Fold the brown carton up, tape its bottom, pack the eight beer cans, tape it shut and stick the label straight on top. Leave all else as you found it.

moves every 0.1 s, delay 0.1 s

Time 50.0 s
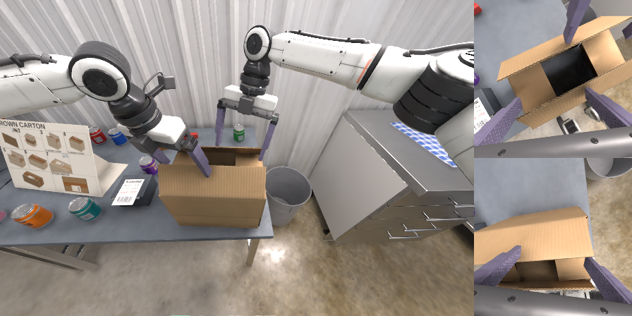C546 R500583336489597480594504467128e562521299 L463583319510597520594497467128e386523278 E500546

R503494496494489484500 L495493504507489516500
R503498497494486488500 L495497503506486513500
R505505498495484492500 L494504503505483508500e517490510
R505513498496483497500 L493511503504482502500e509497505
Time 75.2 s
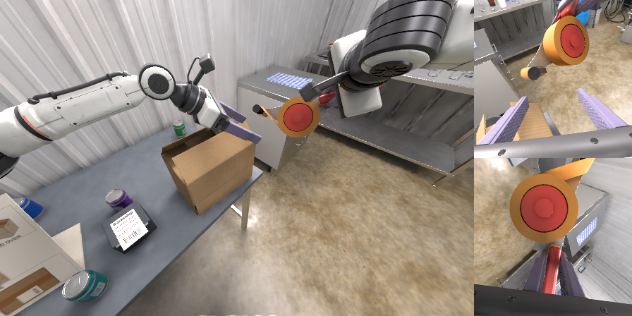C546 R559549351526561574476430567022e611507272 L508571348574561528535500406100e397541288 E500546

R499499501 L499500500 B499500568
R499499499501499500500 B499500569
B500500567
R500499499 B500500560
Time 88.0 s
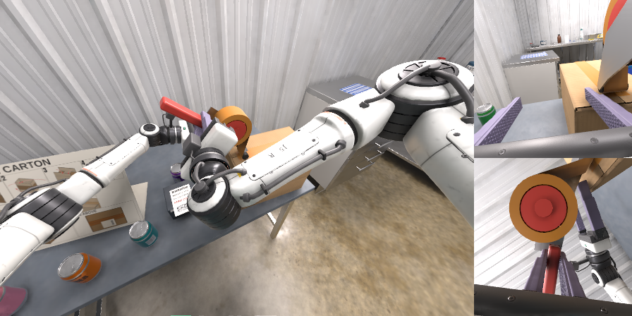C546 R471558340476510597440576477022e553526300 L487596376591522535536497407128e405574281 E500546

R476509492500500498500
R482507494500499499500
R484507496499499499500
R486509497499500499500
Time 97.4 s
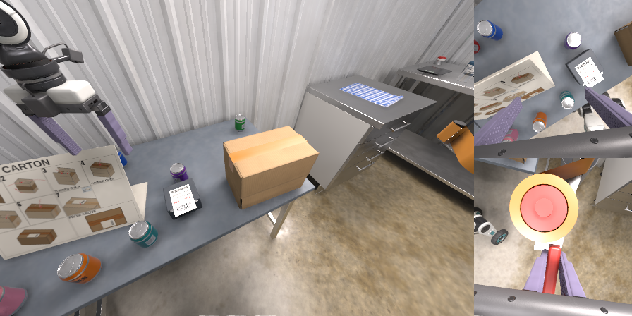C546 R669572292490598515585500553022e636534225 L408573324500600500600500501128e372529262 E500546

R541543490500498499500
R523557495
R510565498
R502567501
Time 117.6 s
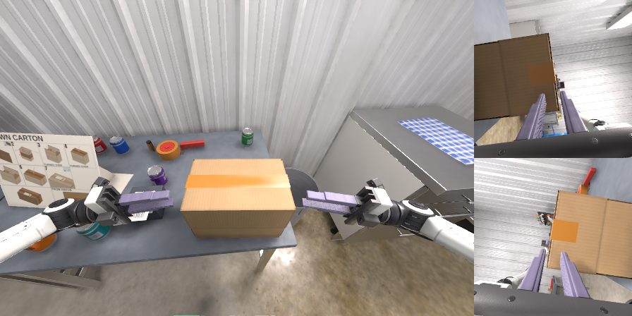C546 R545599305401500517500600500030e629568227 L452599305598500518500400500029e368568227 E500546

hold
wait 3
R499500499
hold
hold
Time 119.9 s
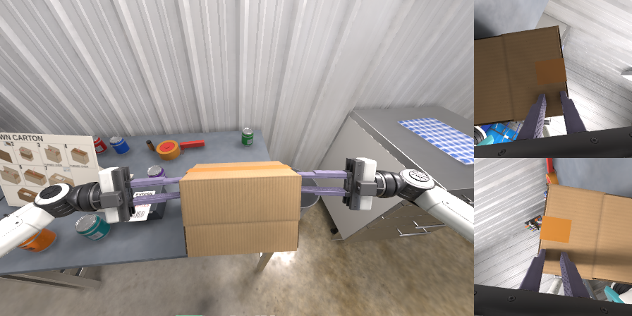C546 R540590314401514509505575434030e627572236 L462590309597513521496425566029e369571225 E500546

R495508512471498498500 L508508506472498498500
R495514512471498498500 L508514506471498498500
R494521512472498498500 L507520507471498498500
R494526513472498498500 L507526508472498498500
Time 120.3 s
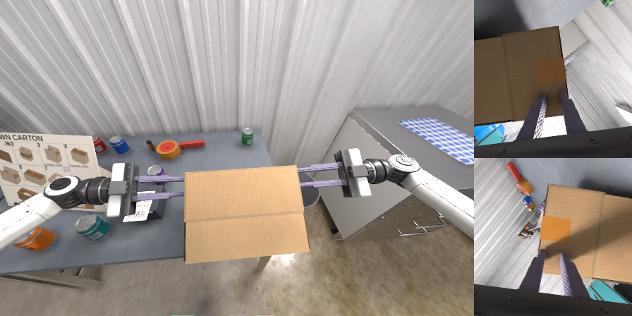C546 R540596320402519499509540409030e622574248 L462596312597519518491460591029e369571232 E500546

R494532513472498497500 L506533509472498497500
R493536512473499497500 L506536509473499497500
R493530507481499498500 L506528506481500498500
R494519503490500499500 L506518503490500499500
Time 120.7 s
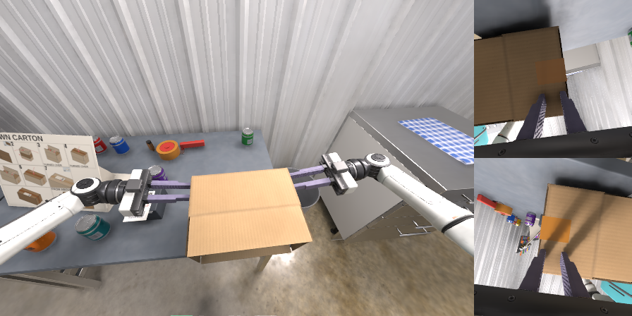C546 R540609325403521489512505401030e613578259 L463610316597521512488495599029e374577238 E500546

R497511500496500499500 L502511500495500500500
R501506500 L498506499499500500500
R507501498508500501500 L494501496508500501500
R512497494519500503500 L490497492519500502500
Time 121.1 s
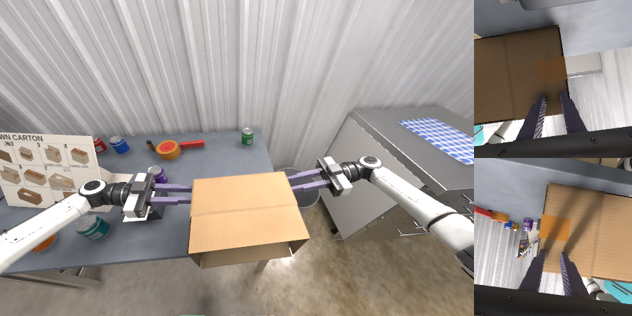C546 R542612325403520490512510401030e612579259 L461612315597521514488490599029e375578238 E500546

R510493489532500504500e516499474 L493494486532500503500
R505492485542500505500e517500467 L498492484541500504500
R503492483545500506500 L501491483545500505500
R503492482546499506500 L502491483546501505500
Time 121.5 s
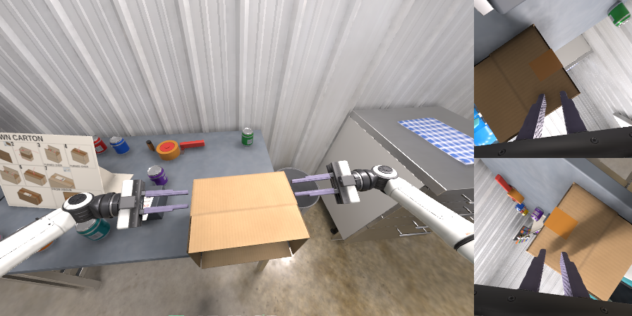C546 R544610319401516500509559420030e619580247 L460610309596517523491441580029e372577225 E500546

R503491482546499506500 L502491482546501504500e507511467
R503490482546500505500 L501491482546501504500
R502490481546500506500 L502491481547500505500
R502491482543499506500e495511480 L502491482543500504500
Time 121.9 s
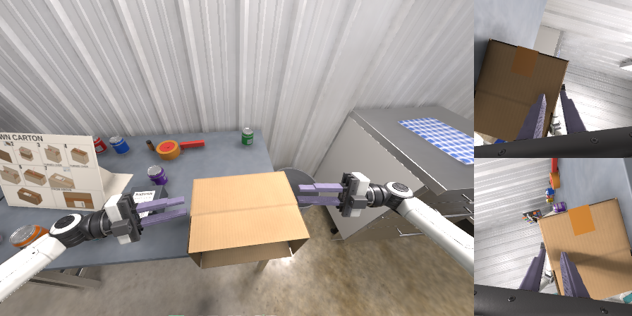C546 R545605311400505508503597477030e619584233 L461605301595505531498403524029e378584210 E500546

R502495489526499503500e496506490 L501495489527501503500
R501498497509500501500e498502497
L500501500501500500500
hold
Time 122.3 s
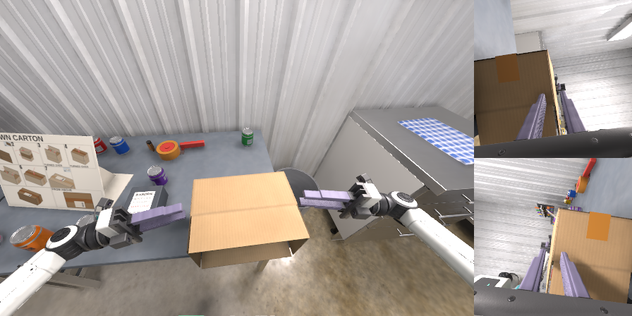C546 R546604308400500508500600500030e618586230 L461605298595500531500400500029e382587206 E500546

hold
R496514500 L504513501
R492525499 L508525501
R489520499 L511519501
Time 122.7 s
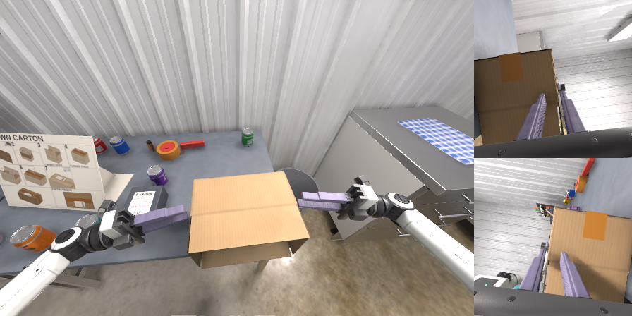C546 R544611308400500508500600500030e616588231 L463611298595500531500400500029e384590206 E500546

R488508499 L512507501
R491501499 L508500501
R494497498 L506497500499501500500
R493488500496499500500 L506489502496501499500
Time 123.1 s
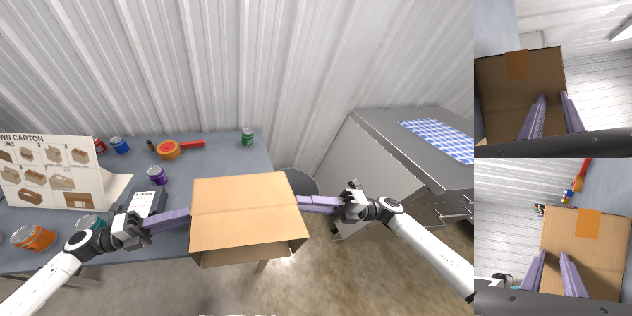C546 R542611308400500508500600500029e615589231 L465611299595500531500400501029e385591207 E500546

R493479504490500499500 L505480505491500499500e486488509
R492477509482502499500 L504477513482501499500
R492479513475503498500 L503479520475502498500
R491484515472503498500 L503484524472502498500
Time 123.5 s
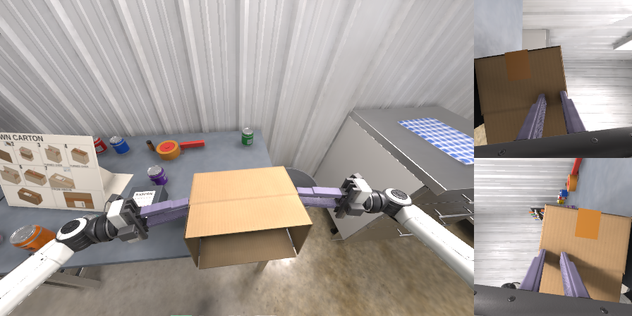C546 R542603312401506510503597475029e620583233 L464603305596505529498403525029e378584215 E500546

R491489516472504498500e509484514 L503490525472502498500
R492495516472505499500 L504495526472502499500
R492499517472505499500 L504500526471502500500
R492504517471504499500 L505504526471502500500
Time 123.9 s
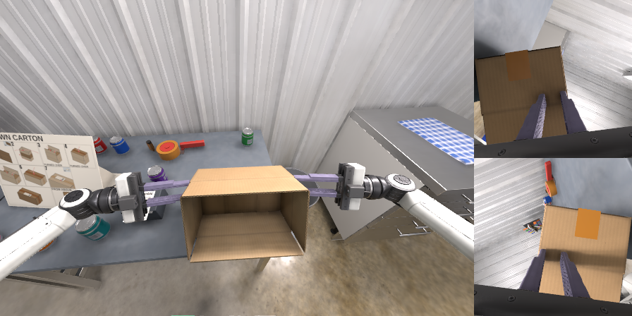C546 R541601321402515513503575434029e622578239 L463601318596516521497425567029e374579231 E500546

R493507517471504499500 L505509526471503500500
R494512516471504499500 L506513526472503501500
R494517517472505499500 L507517525472503502500
R494523516471504499500 L507522523472503502500
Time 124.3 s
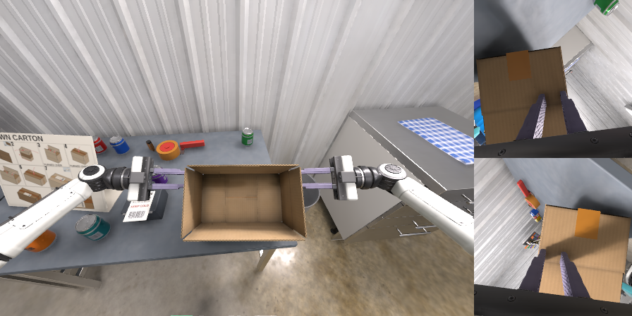C546 R541608328403522511499541409030e620577247 L462607329597523509501459591030e380580248 E500546

R494527515471503499500 L507527521472502502500
R494530513473503500500 L507531518474502502500
R494530510477502500500 L507530514477501502500
R494523506484501500500 L507524508484501501500
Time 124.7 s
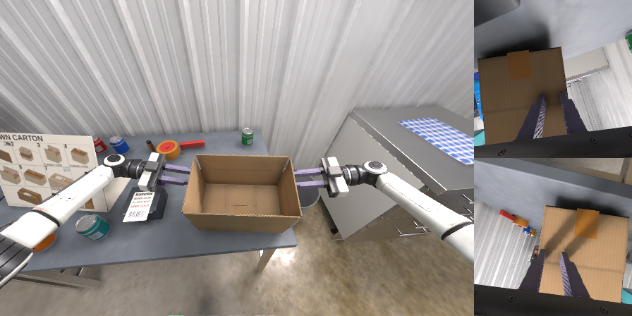C546 R541619333404526506497508400030e613580257 L463619336596526499503492600030e392582264 E500546

R495515503492500500500 L506516503492500501500
R503507501496500498500 L498507501497500502500
R511499499500499496500 L490499499500501504500
R516489495510494492500e515483497 L484489496510507508500e485485500
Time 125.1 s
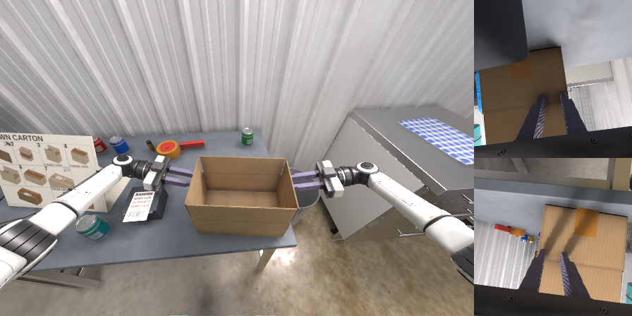C546 R543623334404529503497501400030e611580260 L461623337596529496504499600029e394581268 E500546

R513480490520488488500 L485480491521513511500e479479498
R509476486526483486500 L489476488527517512500
R506474485528481485500 L492475486530519512500
R505474486529480485500 L494473487530520512500
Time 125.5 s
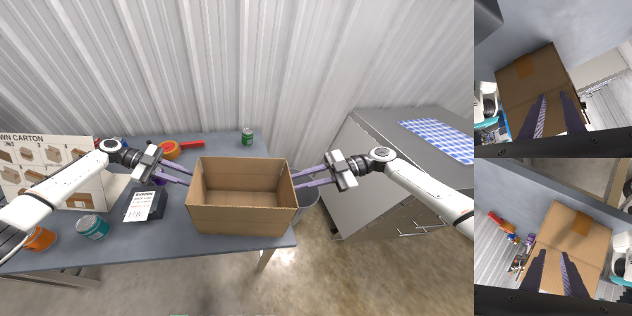C546 R548613328412548496523534409030e619570258 L456613332587548489530466589029e385573266 E500546

R506473487530480485500 L494473487530520512500
R506473488529480486500 L494473488531520511500
R505473488529480486500 L493473488531521511500
R505473489529480486500 L493473490530520512500
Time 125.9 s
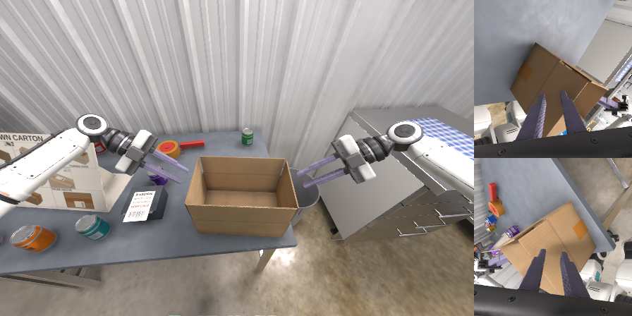C546 R550601323427568498557560443030e626561254 L453601327573568493561440552029e378565262 E500546

R506473490529480485500 L494473490530520512500
R506472490529480485500 L494472490530520512500
R505473491527481487500 L494474491528519511500
R502483494517488492500 L497484495517512506500e492488493
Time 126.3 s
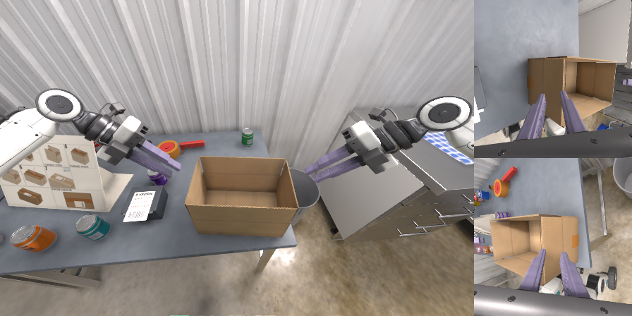C546 R553588319443581513581558495030e630553249 L450588322558581509582442499029e372557258 E500546

L500494499505504502500
hold
L500501500
R501496500499500500540 L499496499500500500540
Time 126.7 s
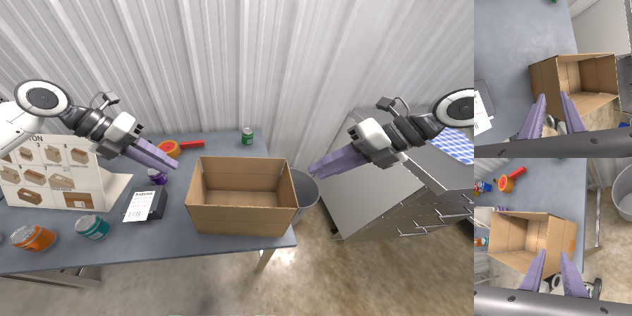C546 R553588318444581514582557497030e630552248 L450588322557582509582443497029e372555257 E500546

R504473501499500498540 L497474500500499500540
R512452503499499494540 L492454503499498502540
R537462507497497482540e488484533 L472460509497495508540
R561483512494496470537e485477537 L451479515495491513537
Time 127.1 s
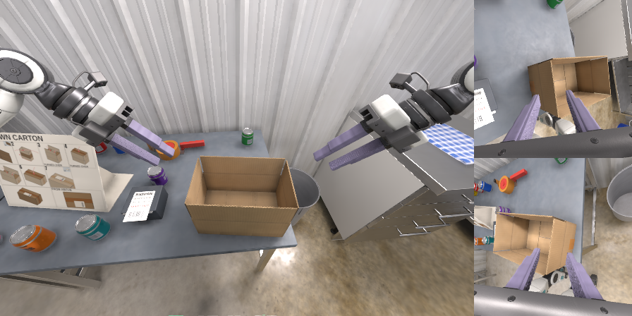C546 R560574320454588511589546498070e628548257 L445574324552585510585447501070e373550261 E500546

R573497515492496463500e486469532 L439494519493489516500
R572501514492496463500e489465524 L434500519493488518500
R547500509495497476500e492477512 L434502518493488518500e502479507
R518500503e497492505 L434502516494488518500e500473504
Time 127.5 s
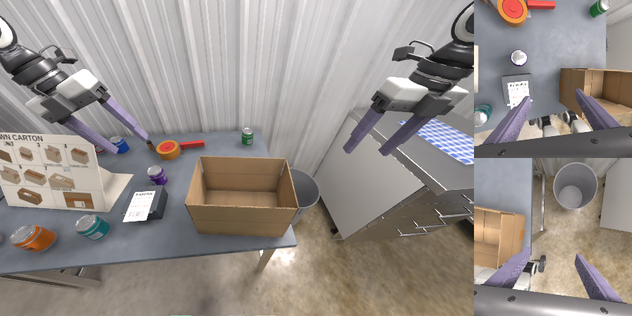C546 R587572325498600500600502501090e623536267 L417572332529596507593470521090e374542265 E500546

Re499498501 L432502511494487517500e499476501
R501501500500500499500 L431502505495486515500e499481497
L432502497496487513500e495486493
L434501489497487510500
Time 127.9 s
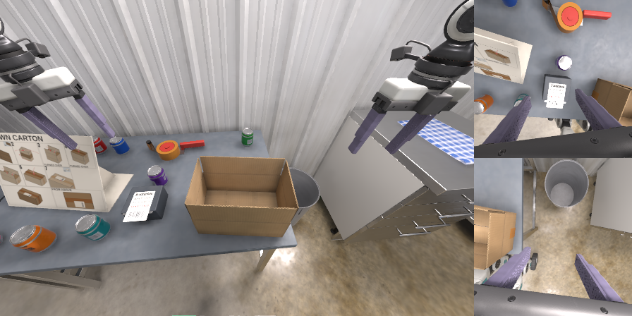C546 R588573326500600500600500501090e623536267 L388573334507600502591493540090e373534264 E500546

L437501481498487507500
L440501474498487504500
L443501469499488502500
L446500467500488501500
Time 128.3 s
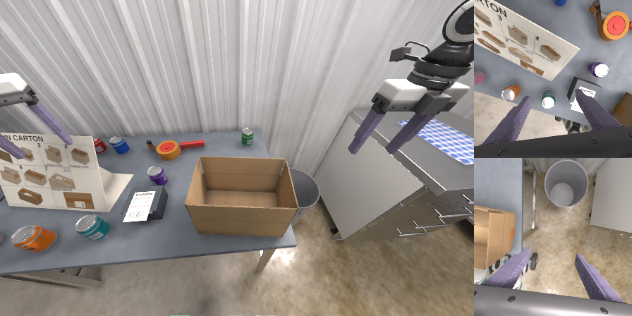C546 R588573326500600500600500501090e623536267 L362573323501600500582500557090e367534254 E500546

L447500467500488501500
L447500466500488500500
L446500466500488500500
L446500466500488501500
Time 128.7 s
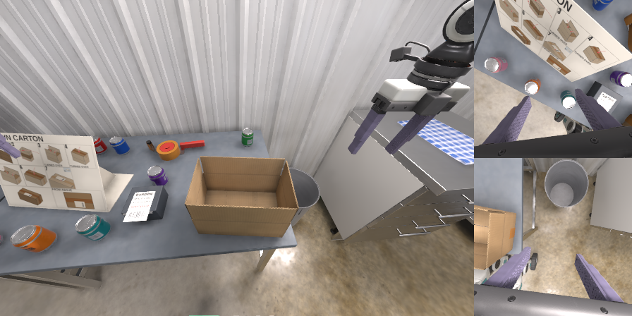C546 R588573326500600500600500501090e623536267 L339573308501600500570499571090e364534243 E500546

L447500467500488501500
L448501468500489501500
L453509471500490501500
L461516476499491501500
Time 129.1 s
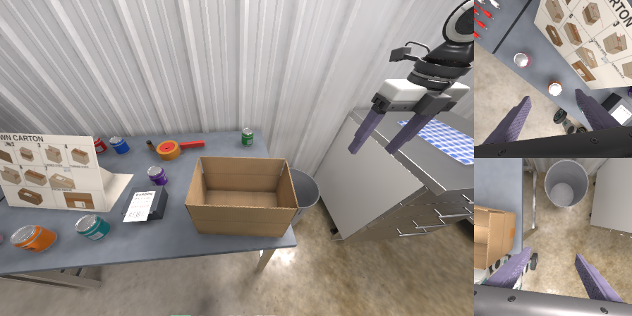C546 R588573326500600500600500501090e623536267 L315576292501600500556499583090e363533240 E500546

L477512486
L492504497
hold
L500499502500500501500
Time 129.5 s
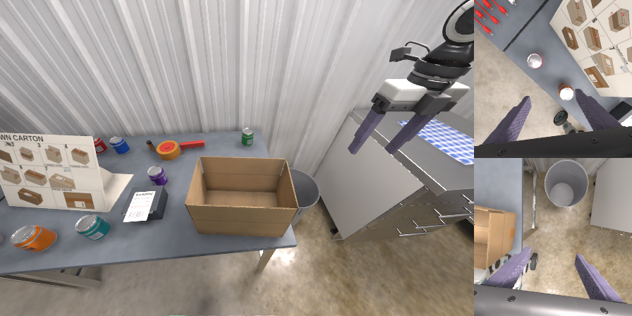C546 R588573326500600500600500501090e623536267 L311578290501600500554500584090e363533241 E500546

L500500501
B500500495
B499500486
B499500475
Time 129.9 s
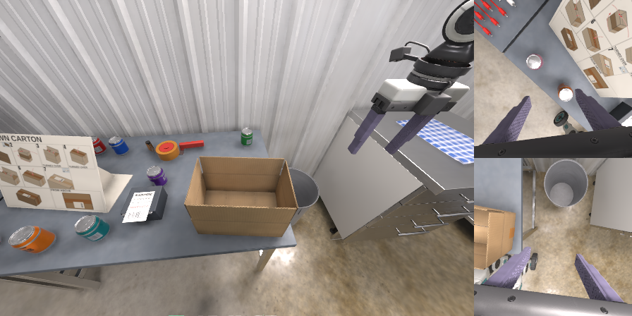C546 R588573326500600500600500501090e623536267 L311578290500600500553500585090e363533241 E500546

R501501499 L501499501 B500500466
L501500501 B500500457
R501500500 L501500502 B499500449
B499500441
